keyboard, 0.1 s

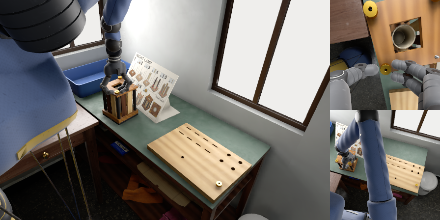R -222 647 1098, -1 100 0, 85 1 53, 26, tips 0 -26 159, 15 23 160, -15 23 160. Camera 1611, 3 56 83, 100 -5 0

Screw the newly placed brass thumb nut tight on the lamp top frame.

> q3
